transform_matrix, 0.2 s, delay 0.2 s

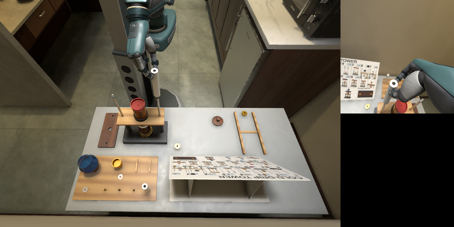R 200 -464 432, 39 -11 -92, -26 -97 0, 7, tips 15 31 124, 16 61 125, 7 45 62. Base. Camera 336 -812 787, -12 52 -85, 97 22 -1
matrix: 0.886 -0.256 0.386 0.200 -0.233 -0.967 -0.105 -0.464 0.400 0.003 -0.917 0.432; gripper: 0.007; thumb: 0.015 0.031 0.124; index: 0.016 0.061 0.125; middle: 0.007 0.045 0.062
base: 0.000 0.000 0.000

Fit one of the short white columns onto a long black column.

matrix: 0.886 -0.255 0.386 0.200 -0.233 -0.967 -0.105 -0.465 0.400 0.004 -0.916 0.423; gripper: 0.000; thumb: 0.016 0.043 0.121; index: 0.017 0.050 0.122
